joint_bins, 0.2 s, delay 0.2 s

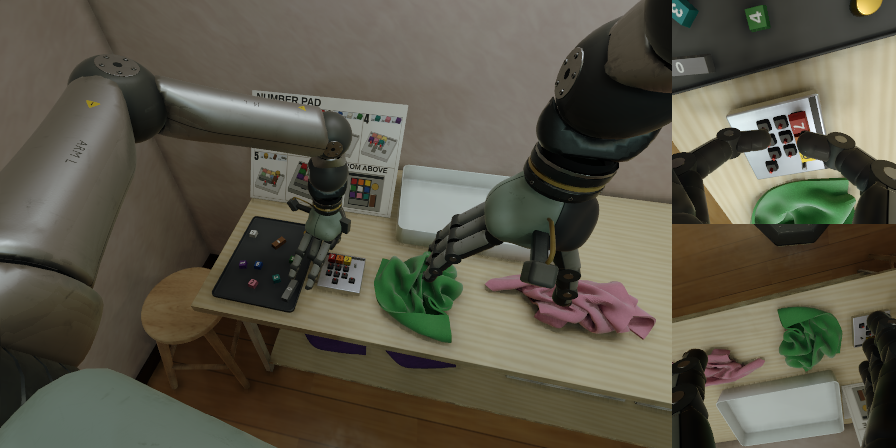R joints 135 26 -102 122 -74 38 97, 396 -76 1130, 0 0 -100, 0 100 0, 126, tips 0 -75 145, 23 74 147, 0 74 147, -23 74 147. L joints 98 33 -116 92 -70 8 -43, 544 209 860, -5 1 -100, 98 -20 -5, 19, tips 0 19 128, 23 -102 129, 0 -17 130, -23 -102 129. Torso joints 727. Base. Camera 130 28 1453, 63 24 -74, 35 -93 0

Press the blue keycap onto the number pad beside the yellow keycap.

128 128 128 128 128 128 128 255 128 128 128 128 128 128 128 128 128 128 128 128 141 152 109 143 135 121 39 38 128 128 128 128 128 128 128 128 128 128 128 128 128 128 128 128
